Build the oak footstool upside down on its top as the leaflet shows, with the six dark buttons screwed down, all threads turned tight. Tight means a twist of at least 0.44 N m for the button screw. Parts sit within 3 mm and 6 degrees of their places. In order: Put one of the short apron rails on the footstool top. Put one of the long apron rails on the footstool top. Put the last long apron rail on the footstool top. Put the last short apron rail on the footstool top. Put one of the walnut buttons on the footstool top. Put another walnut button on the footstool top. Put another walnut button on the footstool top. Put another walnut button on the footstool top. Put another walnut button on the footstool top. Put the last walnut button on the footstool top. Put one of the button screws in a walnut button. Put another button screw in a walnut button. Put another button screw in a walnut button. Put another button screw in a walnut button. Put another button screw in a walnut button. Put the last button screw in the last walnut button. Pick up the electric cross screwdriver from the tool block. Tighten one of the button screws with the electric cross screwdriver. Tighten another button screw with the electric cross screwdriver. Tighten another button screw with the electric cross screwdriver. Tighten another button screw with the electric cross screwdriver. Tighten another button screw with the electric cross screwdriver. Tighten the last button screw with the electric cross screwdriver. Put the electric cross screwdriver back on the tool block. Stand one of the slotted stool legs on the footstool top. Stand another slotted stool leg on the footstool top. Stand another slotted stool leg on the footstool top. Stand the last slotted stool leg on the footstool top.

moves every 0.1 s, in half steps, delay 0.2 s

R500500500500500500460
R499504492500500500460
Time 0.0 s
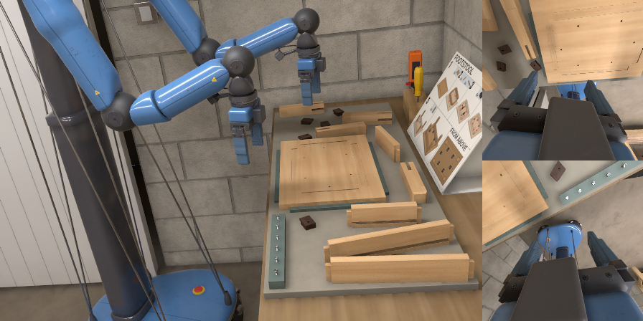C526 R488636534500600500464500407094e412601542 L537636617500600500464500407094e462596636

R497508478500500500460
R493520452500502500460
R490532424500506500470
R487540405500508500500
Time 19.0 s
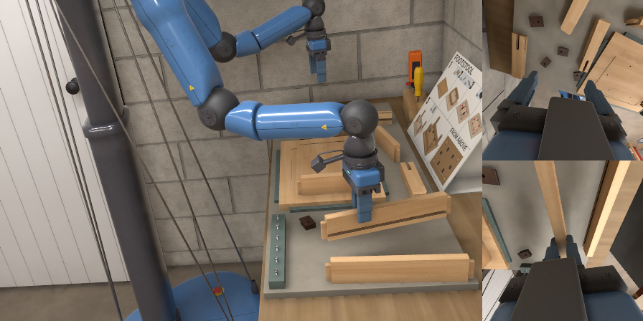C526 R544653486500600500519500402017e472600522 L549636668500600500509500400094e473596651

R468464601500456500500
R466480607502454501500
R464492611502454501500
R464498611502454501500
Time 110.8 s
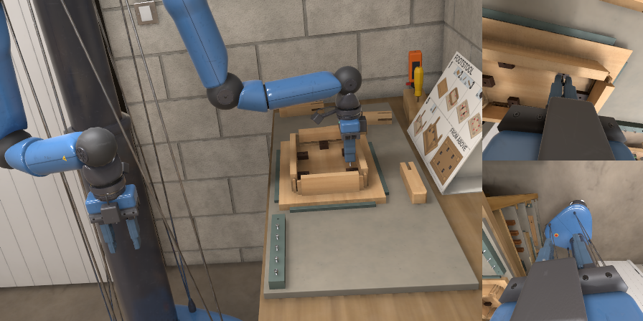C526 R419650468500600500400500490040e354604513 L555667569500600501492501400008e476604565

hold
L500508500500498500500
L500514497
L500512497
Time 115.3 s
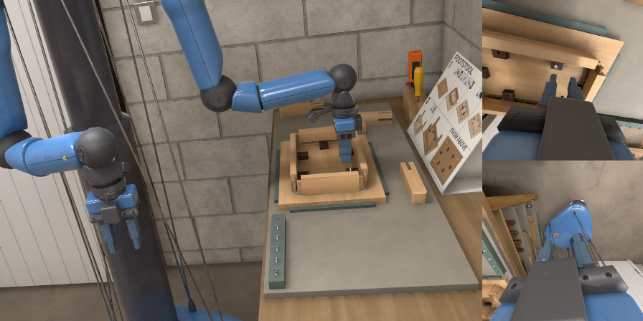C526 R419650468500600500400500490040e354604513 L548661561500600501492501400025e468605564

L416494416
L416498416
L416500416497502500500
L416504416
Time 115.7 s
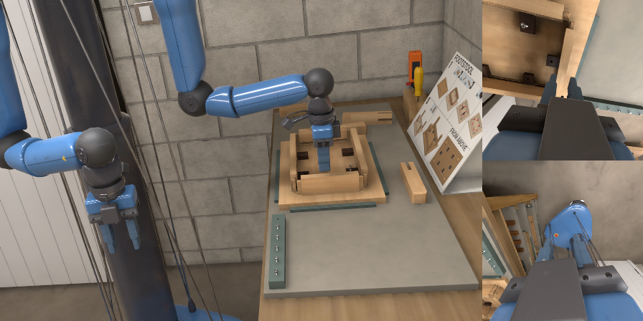C526 R419650468500600500400500490040e354604513 L530659542500600502492502400025e454606565

L417506417
L417512417
L419522418
L428540426
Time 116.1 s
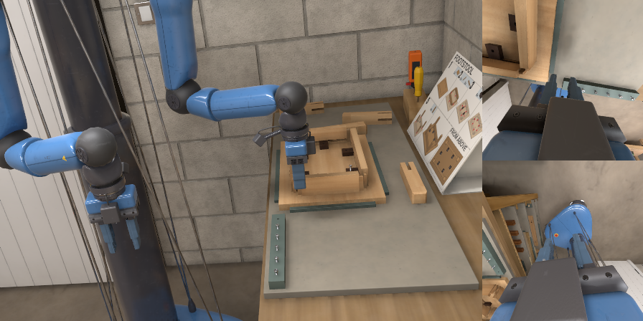C526 R419650468500600500400500490040e354604513 L512660524501600501492501400025e448605572

L442554441496500502500
L464550465
L484538485
L495522494
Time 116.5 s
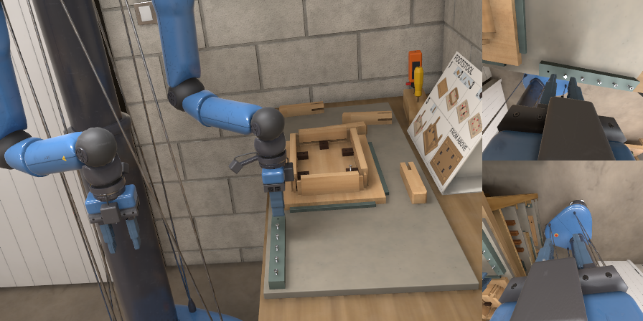C526 R419650468500600500400500490040e354604513 L499670512500600500491500400025e450605574

hold
L500500500
hold
L500502500
L500512500
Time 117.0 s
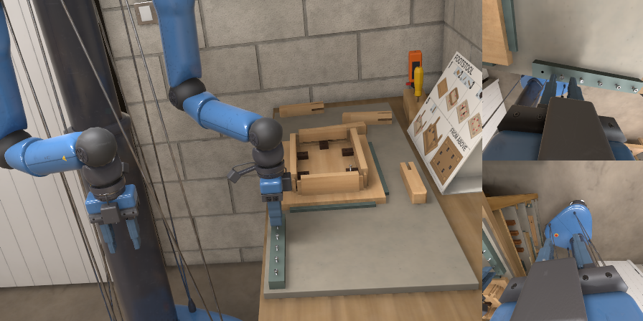C526 R419650468500600500400500490040e354604513 L499673511500600500492500400025e450605574

L502520501
L502524501
L500524500
L499514502
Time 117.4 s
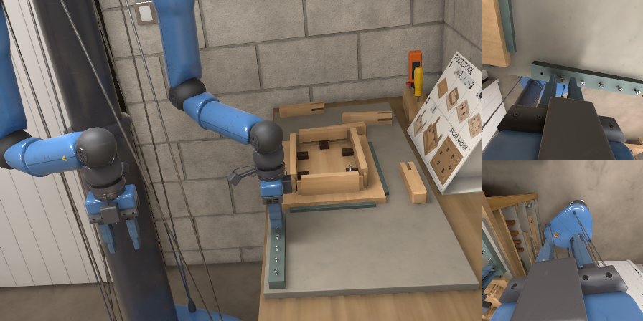C526 R419650468500600500400500490040e354604513 L499676511500600500491500400025e450605573

L500504500
hold
hold
L500500500500500500475
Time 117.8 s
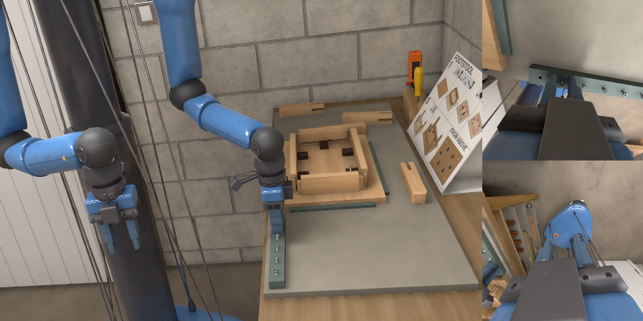C526 R419650468500600500400500490040e354604513 L499678511500600500492500400025e451605573

hold
hold
hold
hold
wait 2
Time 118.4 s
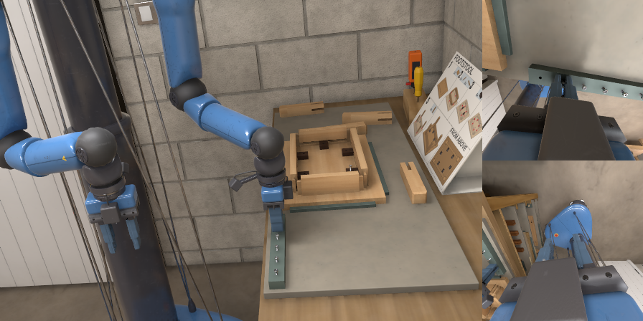C526 R419650468500600500400500490040e354604513 L499678511500600500491500400008e451605573

hold
L500484500
L500464503
L506436509
L514414518
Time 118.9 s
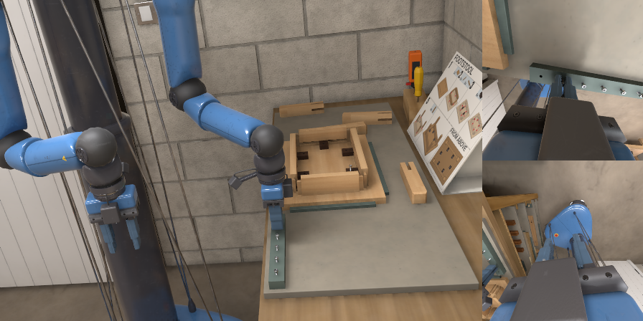C526 R419650468500600500400500490040e354604513 L499674511500600500491500400008e450605574

L532416544
L548432569
L560456586
L566476595
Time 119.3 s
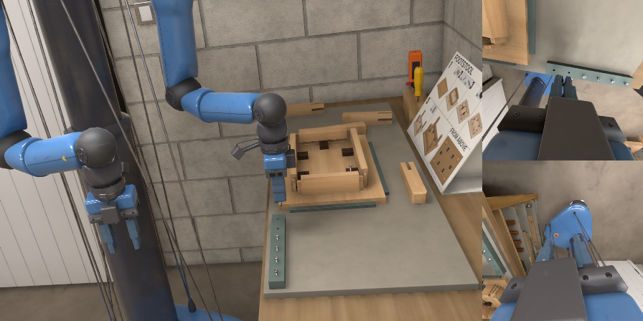C526 R419650468500600500400500490040e354604513 L506657520500600499491499400008e446604574

L565490600
L563498603
L556500608
L547500611
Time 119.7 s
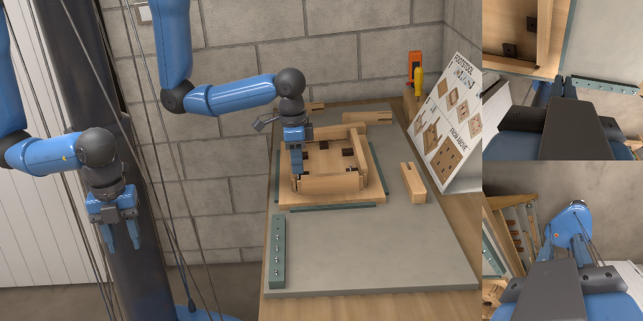C526 R419650468500600500400500490040e354604513 L520654542500600499492499400008e445605569

L536500615
L526502618
L512502620
L504502621
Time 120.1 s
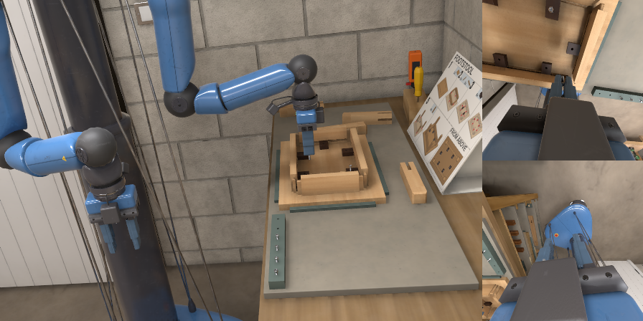C526 R419650468500600500400500490040e354604513 L528654567500600499492499400008e449605564

L496508620
L492518617
L493538602
L494556581
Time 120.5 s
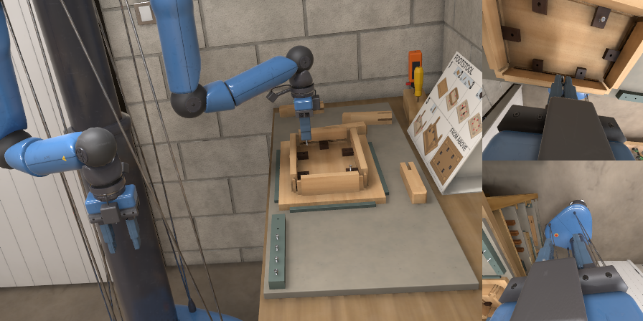C526 R419650468500600500400500490040e354604513 L527656593500600499492499400008e454606563

L497554548
L498540519
L500520507
L499506502
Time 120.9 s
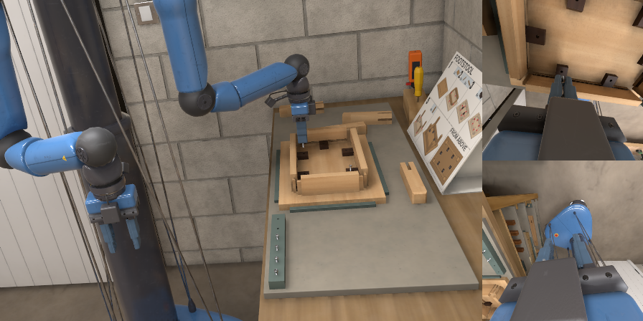C526 R419649468500600500400500490040e354604513 L526667604500600499492499400008e457606564

hold
hold
hold
L501506498
L500512497497500500500
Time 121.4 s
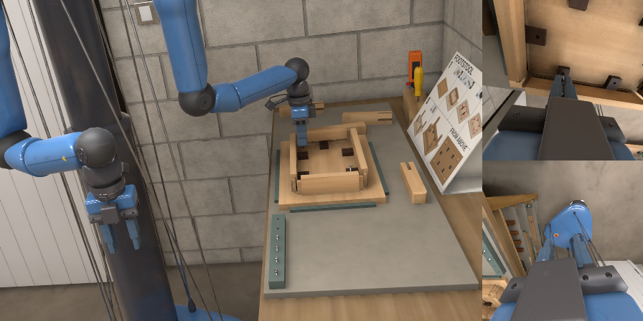C526 R419650468500600500400500490040e354604513 L526667604500600500492500400008e457606564

L500512497
L500510500
L500512500
L500512500
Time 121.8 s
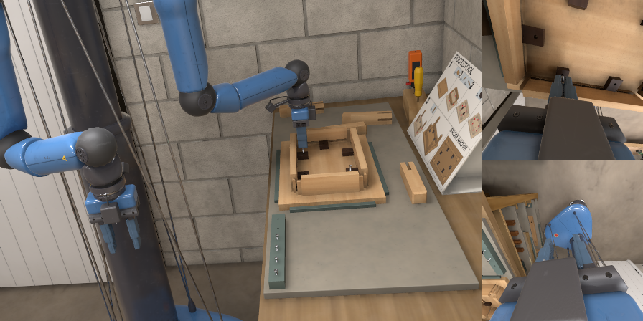C526 R419650468500600500400500490040e354604513 L526670604500600498492498400008e458606564

L500508500
hold
hold
hold
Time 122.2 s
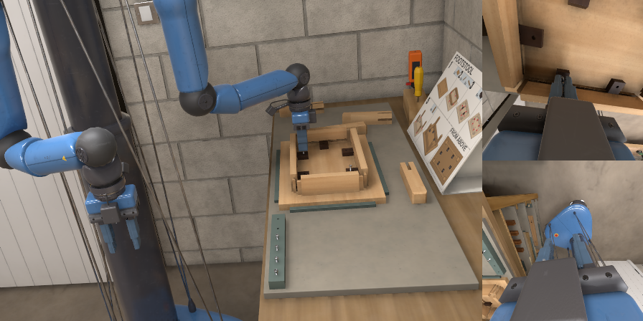C526 R419650468500600500400500490040e354604513 L526672604500600498492498400008e458606565

L500504500
L498508499
L498508499
L500508500
L500508500
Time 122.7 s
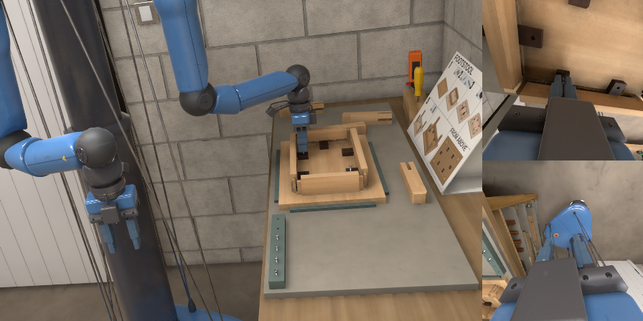C526 R419650468500600500400500490040e354604513 L526673604500600498492498400008e458606564

L500508500
hold
hold
hold
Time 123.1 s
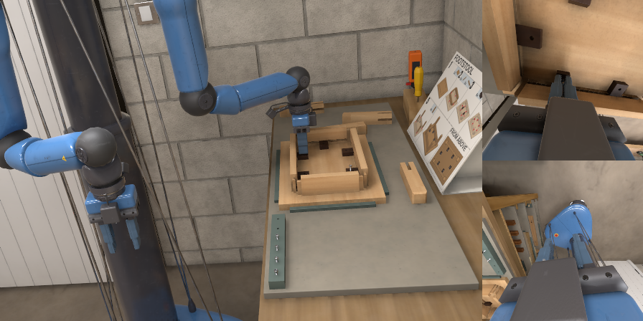C526 R419650468500600500400500490040e354603513 L526674604500600498492498400008e458606565

L500506500
L503502500
L502502501
L499502504
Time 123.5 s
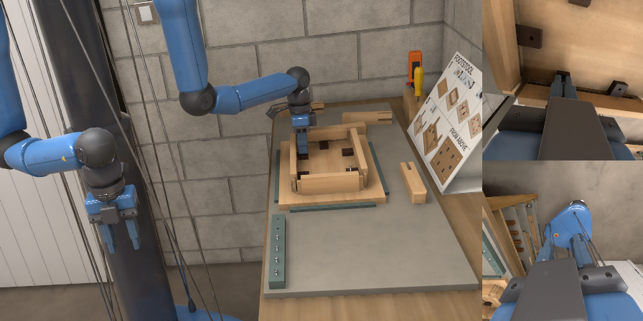C526 R419650468500600500400500490040e354604513 L526674604500600498492498400008e458606565

L498502503
L494500501
hold
L494500498
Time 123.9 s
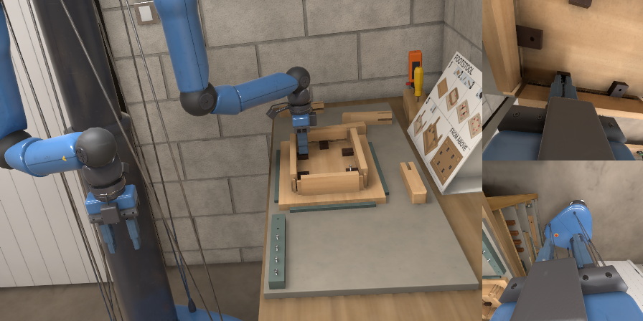C526 R419650468500600500400500490040e354604513 L526674604500600498491498400008e458606565

L495500496
L496500495
L498500496
L500500497
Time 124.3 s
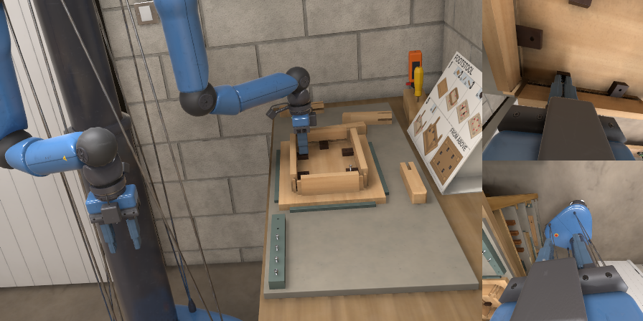C526 R419650468500600500400500490040e354604513 L526674604500600499492499400008e458606564

L500500500
hold
L500500500
L497500500
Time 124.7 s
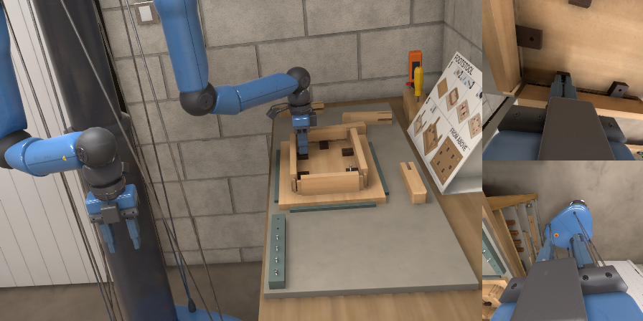C526 R419650468500600500400500490040e354604513 L526674604500600499492499400008e458606565

hold
hold
L498500499500500500514
hold
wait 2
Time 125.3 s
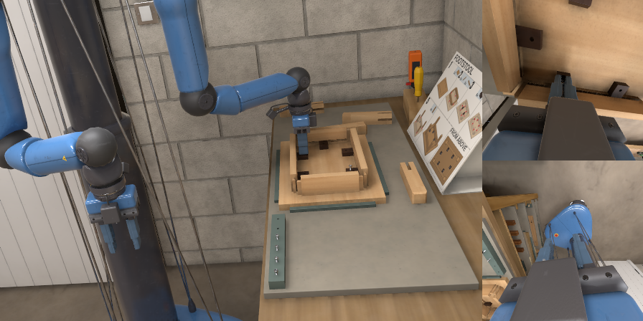C526 R419650468500600500400500490040e354604513 L526674604500600499492499400008e458606565

hold
L500500500
hold
hold
L500482500
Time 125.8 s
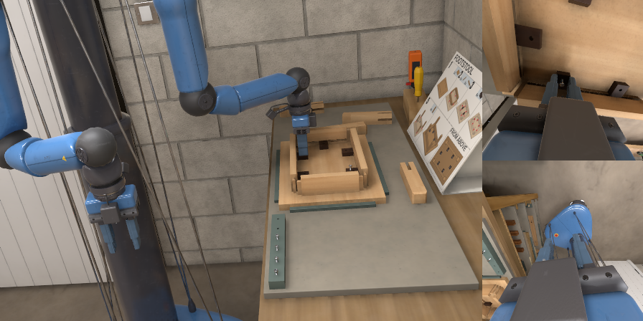C526 R419650468500600500400500490040e354604513 L526675604500600499492499400022e458606565

L500464497500500500503
L502444474
L504434445
L503448414
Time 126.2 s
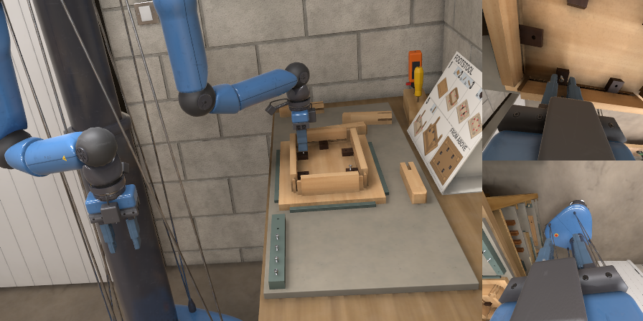C526 R419650468500600500400500490040e354604513 L526667601500600499492499400022e456606564

L503470390
L506488379
L505496378
L496500379
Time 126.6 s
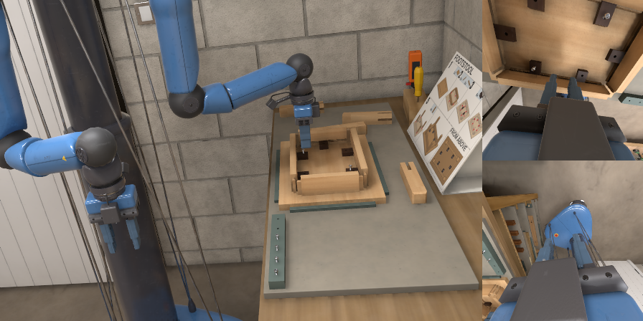C526 R419650468500600500400500490040e354604513 L527659579500600499492499400025e450605563

L489500379
L481500380
L472502381
L461502383
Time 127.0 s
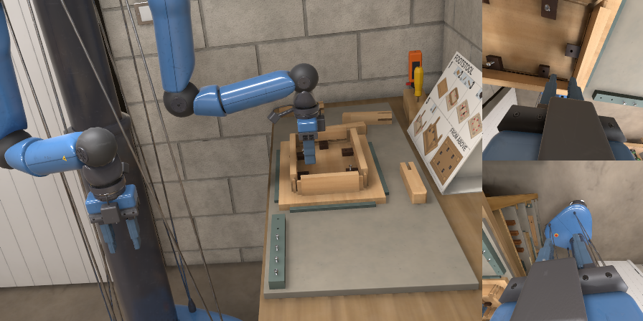C526 R419650468500600500400500490040e354604513 L525659553500600500492500400025e447605566

L453500387
L445502390
L438504393
L435510398499502502500
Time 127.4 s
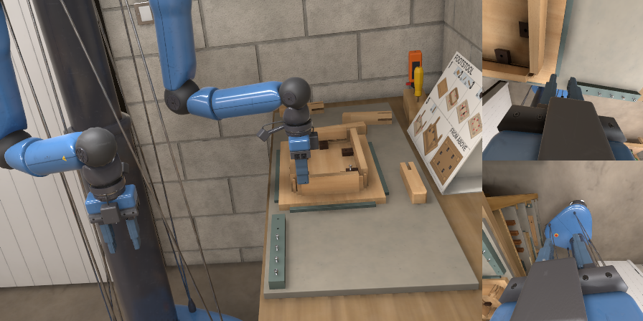C526 R419650468500600500400500490040e354604513 L516659528500600500492500400025e448605570

L435518400
L442538411
L453554427
L469552454
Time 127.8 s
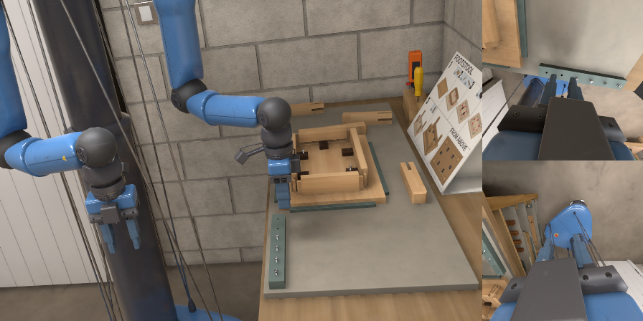C526 R419650468500600500400500490040e354604513 L502664506500600500491500400025e453605570

L487540480
L496522495
hold
L500500500
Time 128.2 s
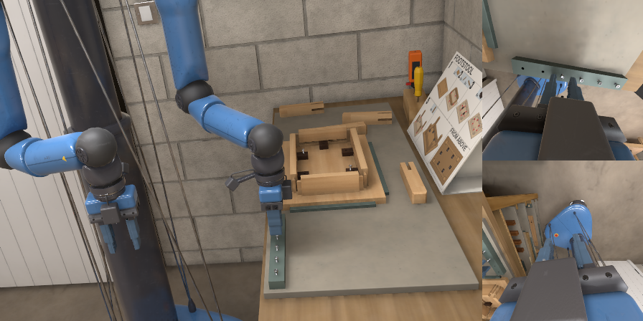C526 R419650468500600500400500490040e354604513 L498672500500600500491500400025e455606567

hold
L500502500
L500512500501498498500
L500522503
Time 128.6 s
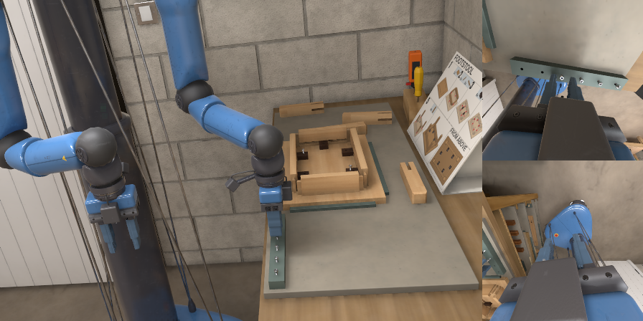C526 R419650468500600500400500490040e354604513 L498673500500600499491499400025e455606568

L500526503
L500526500
L500514500
L500504500
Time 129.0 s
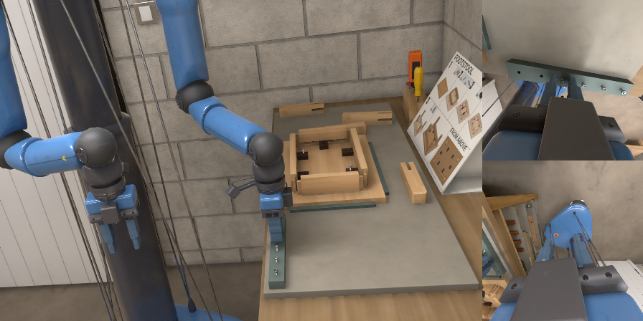C526 R419650468500600500400500490040e354604513 L498678500500600500492500400025e456606567

hold
hold
L500502500500500500475
hold
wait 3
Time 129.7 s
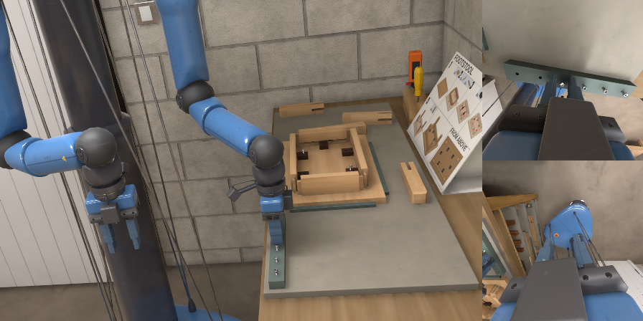C526 R419650468500600500400500490040e354604513 L498678500500600500492500400025e456606567

hold
hold
hold
hold
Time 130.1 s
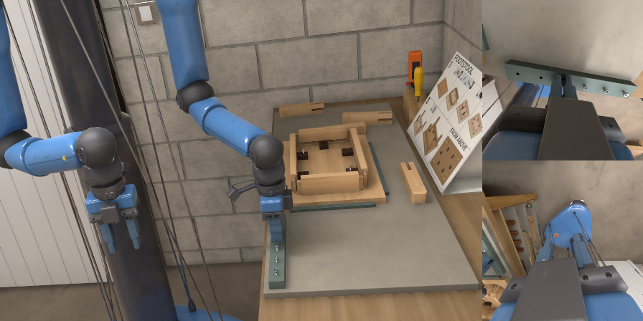C526 R419650468500600500400500490040e354604513 L498678501500600500492500400008e456606567

hold
L500486500
L502466501
L506436509
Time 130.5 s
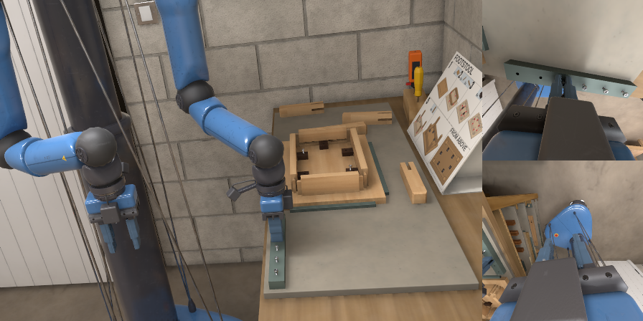C526 R419650468500600500400500490040e354604513 L498677501500600500492500400008e456606567

L515412524
L530416553
L546434578
L555458592
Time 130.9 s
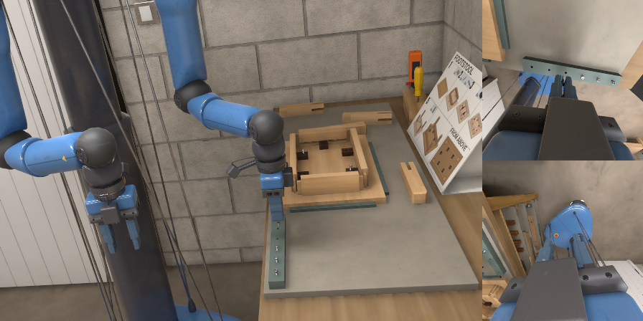C526 R419650468500600500400500490040e354604513 L502661506500600499491499400008e453605570

L559476600503500500500
L561488604
L563496606504500498500
L563500606
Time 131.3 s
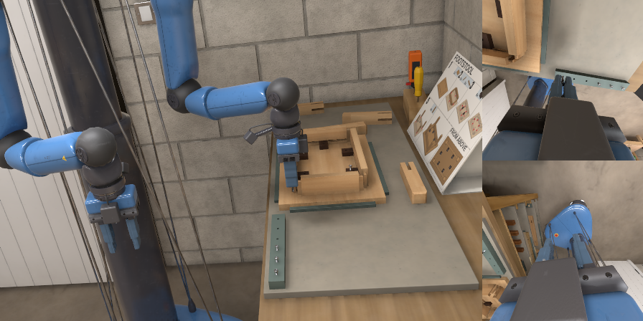C526 R419650468500600500400500490040e354604513 L515654528500600499491499400008e448605571

L561502604
L563502606504500501500
L563500606506500499500
L563500606
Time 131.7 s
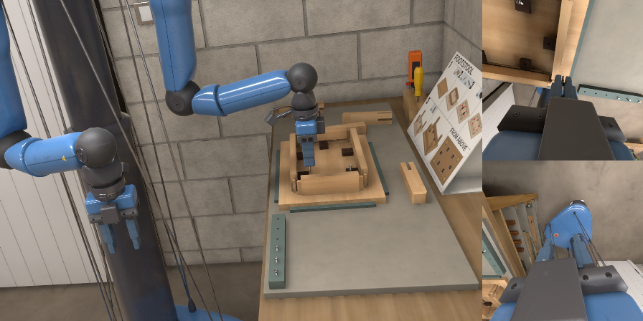C526 R419650468500600500400500490040e354604513 L528654550500600501491501400008e451605566

L563500606
L563502606503498500500
L562504607
L562510607503500500500
